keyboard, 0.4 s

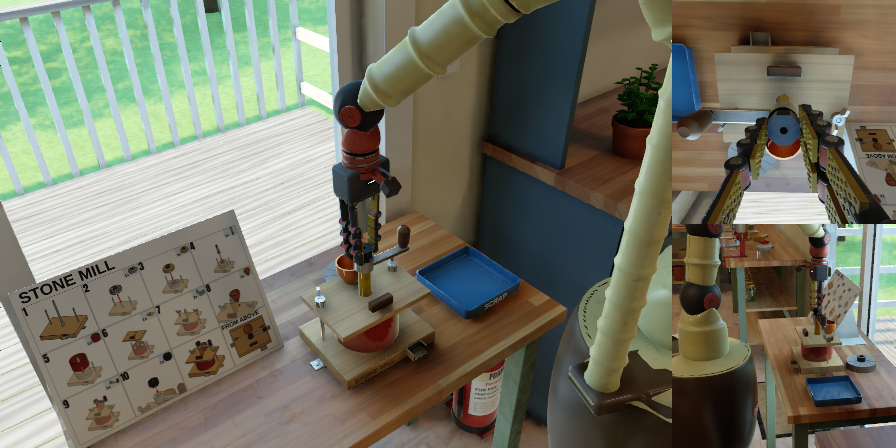R 17 653 878, 0 100 0, -79 0 -61, 32. Camera 892, -3 56 83, 100 5 0

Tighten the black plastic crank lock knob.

> k1 e48 x12
